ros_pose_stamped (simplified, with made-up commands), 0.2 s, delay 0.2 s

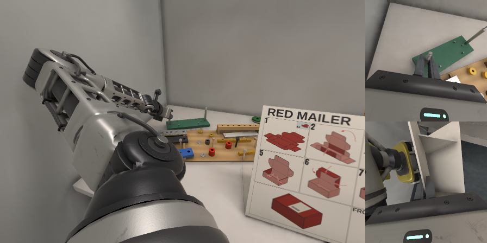R 242 -110 174, -46 35 -81, 87 0 -50, 3. L 185 746 71, 56 56 -61, 71 -70 0, 10. Base. Head 74 29. Camera 67 88 404, 25 84 -48, 96 -28 0
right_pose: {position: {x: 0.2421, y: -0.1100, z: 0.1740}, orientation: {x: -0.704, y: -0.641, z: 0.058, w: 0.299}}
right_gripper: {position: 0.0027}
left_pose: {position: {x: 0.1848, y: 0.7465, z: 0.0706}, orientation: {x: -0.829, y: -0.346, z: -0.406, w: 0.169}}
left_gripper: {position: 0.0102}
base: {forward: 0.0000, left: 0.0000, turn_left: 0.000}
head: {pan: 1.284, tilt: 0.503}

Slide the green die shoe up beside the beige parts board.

right_pose: {position: {x: 0.2416, y: -0.1108, z: 0.1753}, orientation: {x: -0.704, y: -0.640, z: 0.060, w: 0.301}}
right_gripper: {position: 0.0000}
left_pose: {position: {x: 0.1484, y: 0.7576, z: 0.0766}, orientation: {x: -0.843, y: -0.312, z: -0.410, w: 0.154}}
left_gripper: {position: 0.0003}
